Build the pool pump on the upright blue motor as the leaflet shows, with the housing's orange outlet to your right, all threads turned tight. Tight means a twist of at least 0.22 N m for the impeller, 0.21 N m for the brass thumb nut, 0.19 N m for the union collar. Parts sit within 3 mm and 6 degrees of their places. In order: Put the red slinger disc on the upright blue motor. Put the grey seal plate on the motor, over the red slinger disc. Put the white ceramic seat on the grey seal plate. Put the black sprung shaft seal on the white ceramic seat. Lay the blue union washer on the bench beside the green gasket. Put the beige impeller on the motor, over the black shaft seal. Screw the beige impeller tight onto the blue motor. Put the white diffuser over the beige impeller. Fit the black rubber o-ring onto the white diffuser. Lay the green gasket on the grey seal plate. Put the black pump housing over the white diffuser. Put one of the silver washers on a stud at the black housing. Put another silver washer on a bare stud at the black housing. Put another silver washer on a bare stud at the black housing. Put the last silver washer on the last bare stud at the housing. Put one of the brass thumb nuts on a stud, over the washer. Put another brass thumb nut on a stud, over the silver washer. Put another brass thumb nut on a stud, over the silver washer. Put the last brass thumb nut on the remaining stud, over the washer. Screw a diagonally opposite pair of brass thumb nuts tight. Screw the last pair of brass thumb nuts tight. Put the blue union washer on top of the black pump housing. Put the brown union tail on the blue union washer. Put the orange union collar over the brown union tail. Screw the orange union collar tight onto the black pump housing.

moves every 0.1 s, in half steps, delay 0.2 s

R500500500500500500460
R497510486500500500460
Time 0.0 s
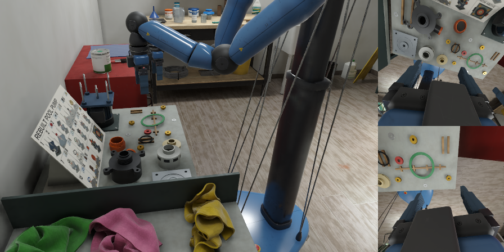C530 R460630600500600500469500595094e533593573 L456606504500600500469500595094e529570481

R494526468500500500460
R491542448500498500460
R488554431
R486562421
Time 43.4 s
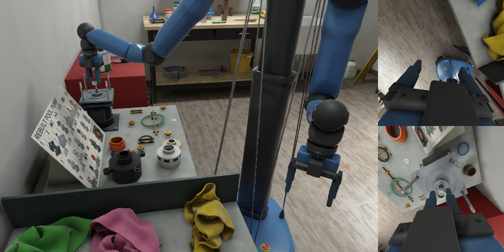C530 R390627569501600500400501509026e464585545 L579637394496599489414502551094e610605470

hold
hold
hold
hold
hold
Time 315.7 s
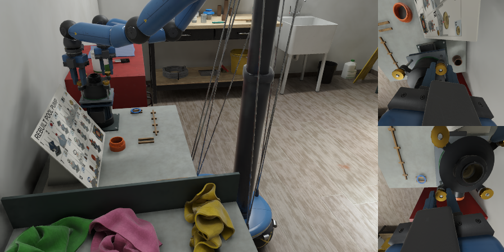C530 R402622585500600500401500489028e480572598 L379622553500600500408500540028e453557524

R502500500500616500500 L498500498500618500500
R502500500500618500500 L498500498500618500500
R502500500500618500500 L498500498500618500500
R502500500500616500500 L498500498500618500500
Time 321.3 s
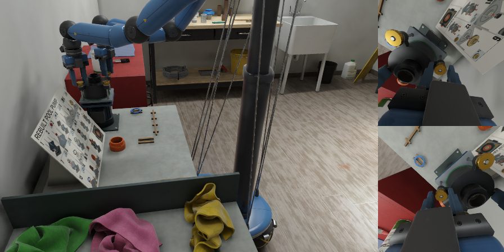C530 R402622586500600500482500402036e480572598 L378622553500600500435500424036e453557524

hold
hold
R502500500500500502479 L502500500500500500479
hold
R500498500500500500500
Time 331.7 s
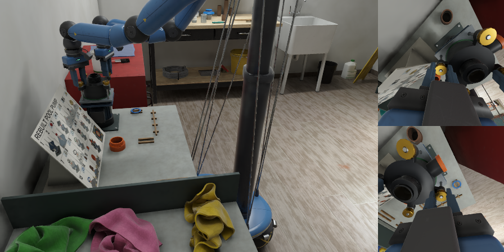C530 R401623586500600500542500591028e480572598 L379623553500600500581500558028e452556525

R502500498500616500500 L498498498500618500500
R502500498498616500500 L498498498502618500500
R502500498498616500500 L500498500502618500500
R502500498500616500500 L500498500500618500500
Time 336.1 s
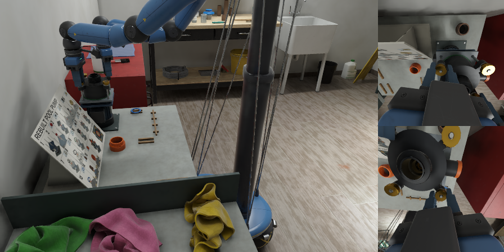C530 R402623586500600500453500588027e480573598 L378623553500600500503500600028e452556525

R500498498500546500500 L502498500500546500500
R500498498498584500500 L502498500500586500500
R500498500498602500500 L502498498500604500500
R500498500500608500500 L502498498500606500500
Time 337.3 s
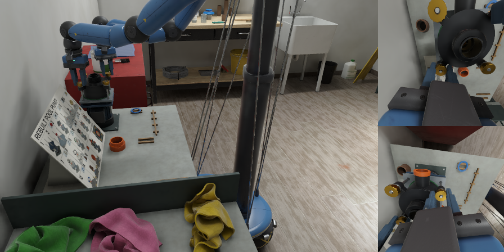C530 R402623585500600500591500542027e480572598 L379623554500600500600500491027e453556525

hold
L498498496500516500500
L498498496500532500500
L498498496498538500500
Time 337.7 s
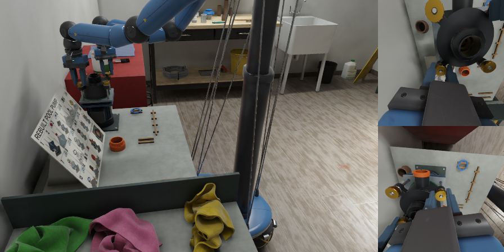C530 R402623585500600500591500541027e480572598 L379623554500600500599500489027e453556525

L498498496498538500500
L498498496500538500500
R500500500500500500500 L500500500500488500500
hold
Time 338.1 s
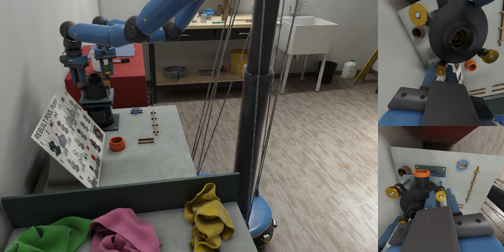C530 R402623585500600500591500541027e480572598 L379623554501600500592500461027e452556525

hold
hold
hold
R500500500500516500500
R500500500500532500500
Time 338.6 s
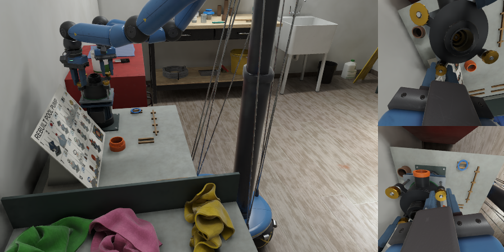C530 R402623585500600500591500541027e480572598 L379623554501600500595500469027e452556525

R500500500500538500500
R500500500500540500500
R500500500500540500500
R500500500500540500500
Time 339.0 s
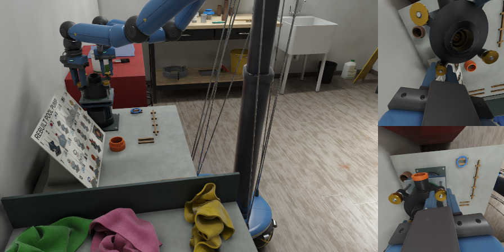C530 R402623585500600500598500519027e480572598 L379623554501600500595500469027e452556525

R500500500500540500500
R500500500500538500500
R500500500500500500500
hold
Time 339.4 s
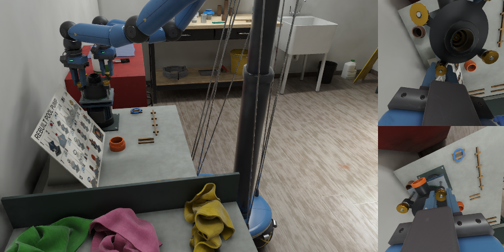C530 R402623585500600500599500490027e480572598 L379623554501600500595500469027e452556525

hold
hold
hold
R500500500500500500500 L500500500500504500500
R500500500500512500500 L500500500500520500500
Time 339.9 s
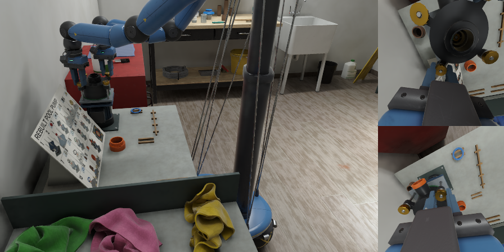C530 R402623585500600500600500492027e480572598 L379623554500600500595500469027e452556525

R500500500500526500500 L500500500500540500500
R500500500500534500500 L500500500500548500500
R500500500500538500500 L500500500500550500500
R500500500500538500500 L500500500500552500500
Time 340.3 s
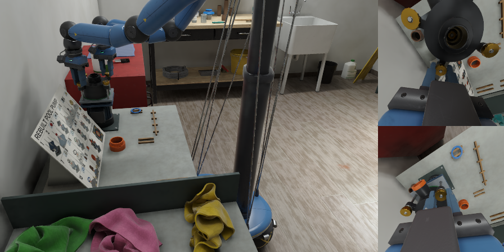C530 R402623585500600500598500479028e480572598 L379623554501600500585500448027e452556525

R500500500500538500500 L500500500500552500500
R500500500500536500500 L500500500500552500500
R502500500500536500500 L500500500500552500500
R502500500500536500500 L500500502502552500500
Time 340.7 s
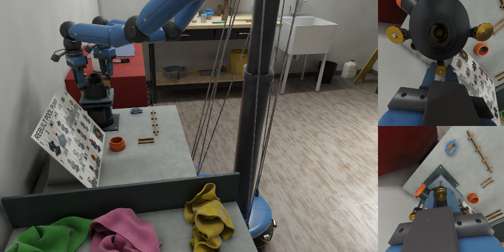C530 R401623585500600500588500453028e480572598 L379623554501600500560500420028e452556525

R502500500500532500500 L500500502502546500500
R502500500500520500500 L498498502500528502500
L498498502500514502500
hold
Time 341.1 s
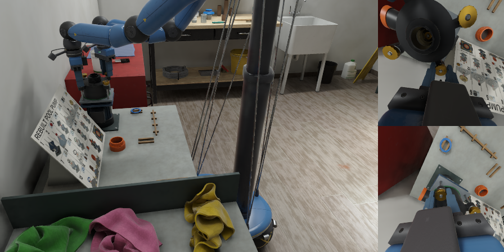C530 R401623585500600500577500436027e480572598 L379623553501600500534500406028e452556525

L500498502
hold
R502500502500502498540 L500498502500502500510
R502500502500502498540
R502500502500502500540
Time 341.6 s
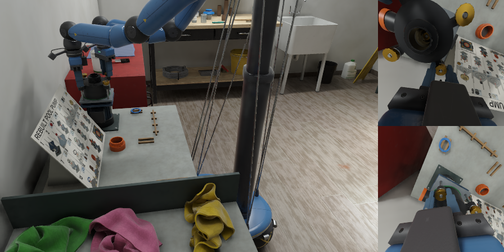C530 R401623585500600500576500436027e480572598 L379623553501600500533500405028e453556525

R502500502500502500540
R502500502500502500540
R502498500500502500530
hold
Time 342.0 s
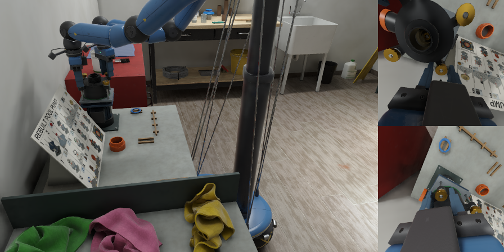C530 R401623586500600500576500435054e480572598 L379623554500600500532500405038e452556525

hold
R500496500 L500496498
R508482504 L502476498502494502500
R521474513500504500500 L504454498502484506500
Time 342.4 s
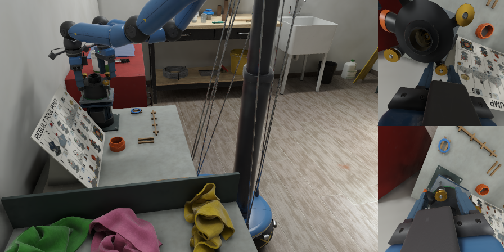C530 R402623585500600500576500435070e480572598 L379623554501600500532500405038e452556525

R547502528500510500500 L515440489503468512500
R572536540500514500500 L527434479505456516500
R587556548500514500500 L540438466509448518500
R585564550500514500500 L548444459511446517500
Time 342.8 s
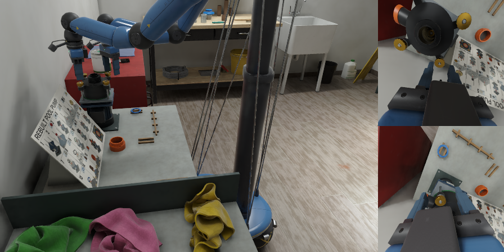C530 R411624591500600500571500430070e489578601 L381610551492600502552506415038e460565522

R572578542500516500500 L552452455513444517500
R554594531500516500500 L552456453517444515500
R531608518500516500500 L554460451519446515500
R512614507500516500500 L554462451519446515500
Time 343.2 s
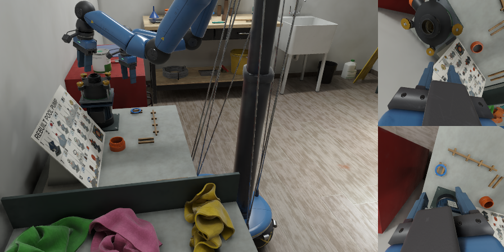C530 R427641600500600499562500422070e507585605 L393599542477597506580523444038e474576514

R502608502502514500500 L554464451521446515500
R500598500502512500500 L556464453523448515500
R500578498500510502500 L554466455525452513500
R502556498500506502500 L548470457525456511500
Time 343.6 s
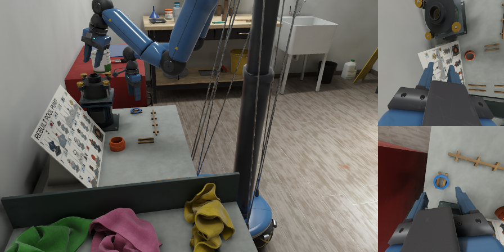C530 R428665601501600500553500415070e505585605 L405590532462592509591539484038e489584508

R500528500 L538476466518466509500
R500506500500502500500 L529482476514476507500
L515490487508486504500
hold
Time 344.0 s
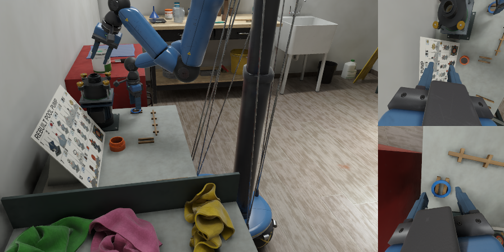C530 R429673601500600500551500414070e502584605 L414585524452587512587546515038e499587504

hold
hold
R500500500
hold
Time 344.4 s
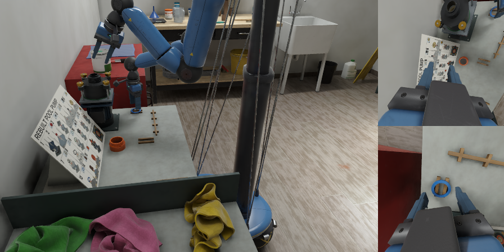C530 R429673601500600500550500414070e503584605 L414584524452587511587546517038e500587503

hold
R500514500
R500530500
R500532500
R500526502
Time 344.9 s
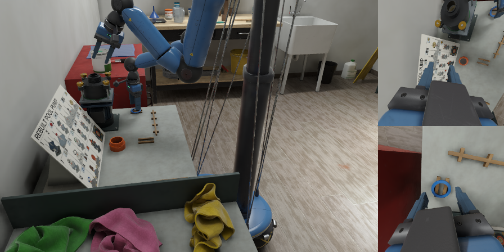C530 R429675601500600500550500414070e501583605 L414584524452587511587546517038e500587503

R500514502
hold
hold
hold
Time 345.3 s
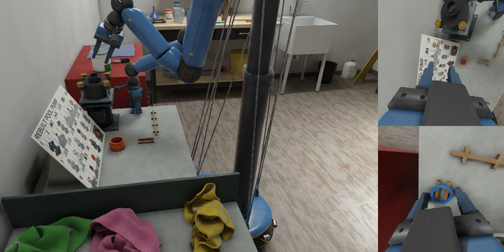C530 R428680602500600500550500414070e498582605 L414584524452587511587546517038e500587503

R502500500500500500479
hold
hold
hold
hold
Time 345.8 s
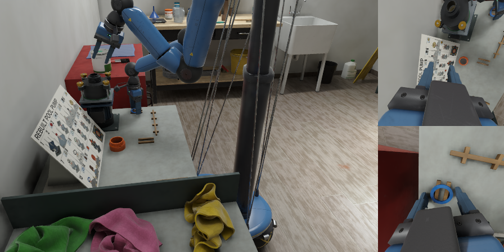C530 R429680602500600500550500414070e498583605 L414584524452587511587546517038e500587503

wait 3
R500500500500500500492
hold
hold
R500470498
R500436498500498500500
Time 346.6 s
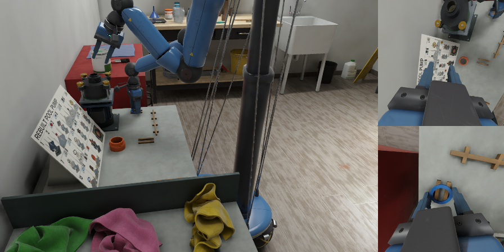C530 R429680602500600500550500414055e498583605 L414584524452587511587546517038e500587503

R498410498
R498394498500498500500
R496384494500496500500
R492380492
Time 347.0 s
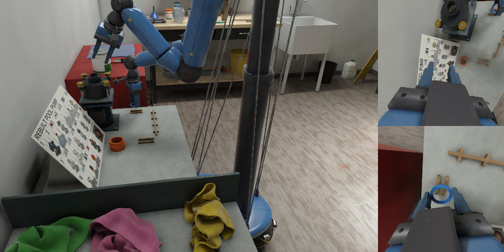C530 R428665601500600500551500414055e506585605 L414584524452587511587546517038e500587503

R485380489500498498500
R481380483500496498500
R473384477
R462390470500496500500
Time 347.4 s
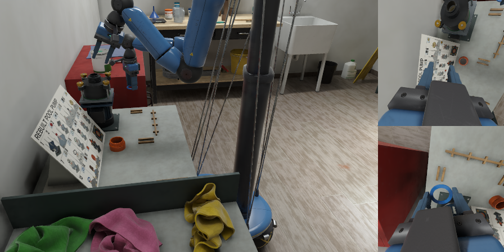C530 R425635599499600500554500416055e505585604 L414584524452587511587546517038e500587503

R446402457500496504500
R431422444498498506500
R420456432500498500500
R412482426500496494500
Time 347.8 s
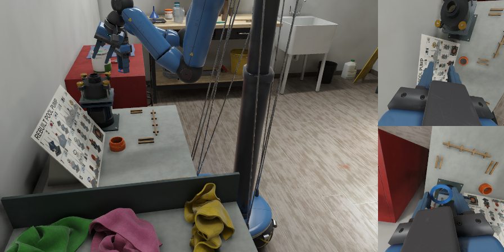C530 R416616591498600500555501417055e491579600 L414584524452587511587546517038e500587503

R414496428
R420502434500498500500
R443510453
R469512474
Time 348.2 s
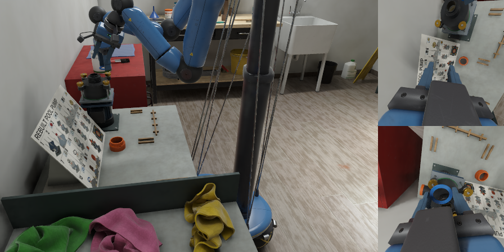C530 R397612576501600500557500418055e472565592 L414585524452587511587546517038e500587503

R487510489
R494506494
R496504496
R496502498
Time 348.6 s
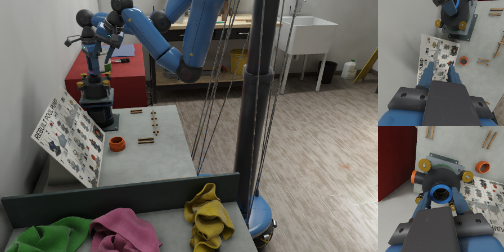C530 R391614570500600500557500418055e468561590 L414584524452587511587546517038e500587503

R496502498
hold
hold
hold
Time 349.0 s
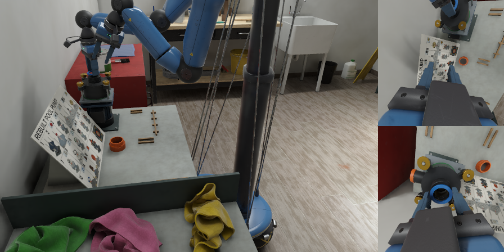C530 R390615569500600500557500418055e467560589 L414584524452587511587546517038e500587503

hold
hold
hold
R502510500
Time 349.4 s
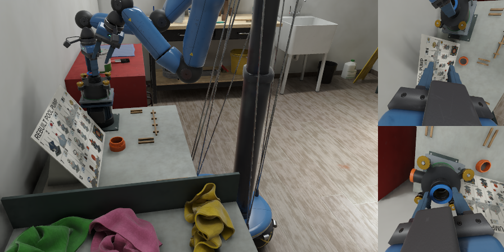C530 R390615569500600500557500418055e467560589 L414584524452587511587546517038e500587503

R504518502
hold
hold
R500500500
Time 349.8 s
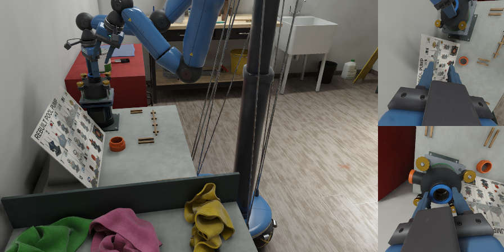C530 R390618570500600500557500418055e468560590 L414584524452587511587546517038e500587503

hold
hold
R500502500
R500506500
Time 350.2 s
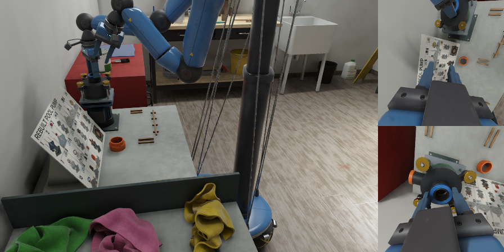C530 R390618570500600500557500418055e468560590 L414584524452587511587546517038e500587503

R500506500
hold
hold
hold
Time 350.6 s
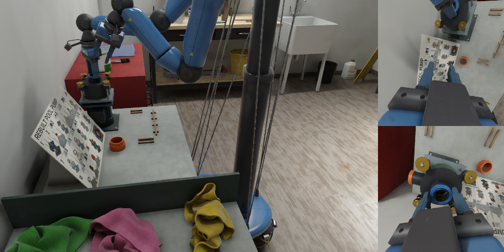C530 R390618569500600500557500418055e467560590 L414584524452587511587546517038e500587503

R500504500500500500510
R500504500500500500508
hold
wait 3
R502480502500492502500
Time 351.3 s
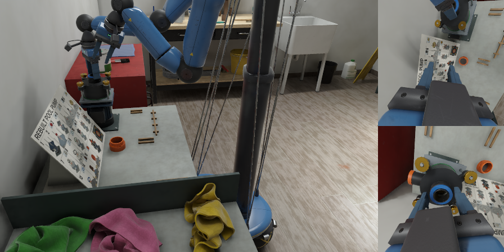C530 R390619569500600500557500418063e467560590 L414584524452587511587546517038e500587503

R504452508500478506500
R507434526499464510500
R515428549501450514500
R522434567503442516500
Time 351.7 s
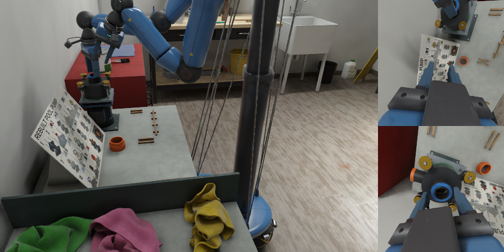C530 R390612571497600500566502425063e470563591 L414584524452587511587546517038e500587503

R526446579503440518500
R528454585505440518500
R529460589509440518500
R529466589511440517500
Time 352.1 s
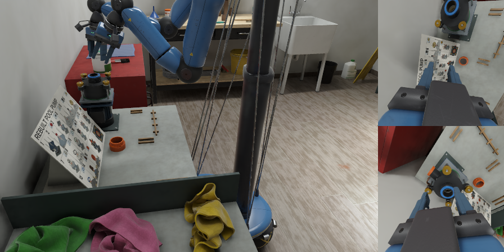C530 R395599586484599497591513460063e479572599 L414584524452587511587546517038e500587503

R529468589513440517500
R529468589515442519500
R529468591517442519500
R529468591517442519500
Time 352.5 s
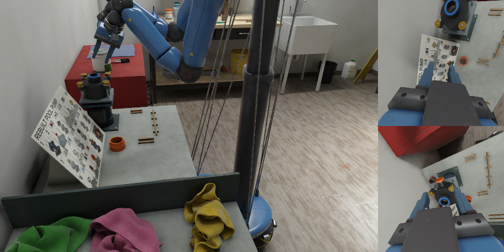C530 R402590608470595495595530511063e487577608 L414584524452587511587546517038e500587503

R529468589519444519500
R526470579519450519500
R521476565517460515500
R514484543513474509500
